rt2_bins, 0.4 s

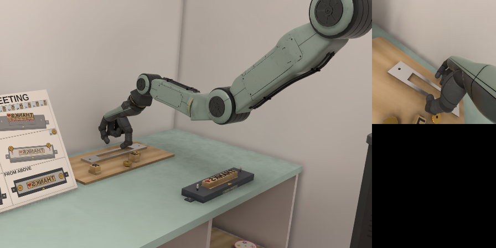R 839 -54 45, 0 0 -100, 100 4 0, 36, tips 20 18 136, 20 94 138, 8 52 90, -13 48 80. Base. Camera -388 1104 585, 60 -76 -26, -76 -64 8

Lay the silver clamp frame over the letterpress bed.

0 128 129 111 128 128 128 175 128 128 128 128 128 128 128 128 128 128 128 128 128 128 128
